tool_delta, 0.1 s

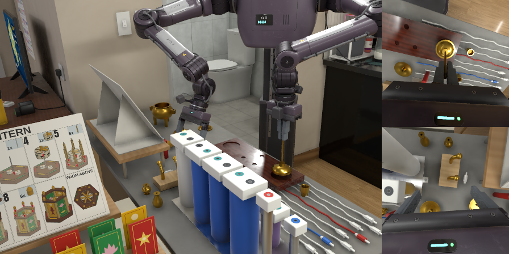R -42 581 1226, -33 91 -27, -64 0 76, 110. L 287 544 1153, 1 100 1, 65 0 -76, 6. Base. Camera 733, -2 39 92, 100 5 0

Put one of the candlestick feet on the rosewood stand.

R500500500 L500500509500500500495 B500500500
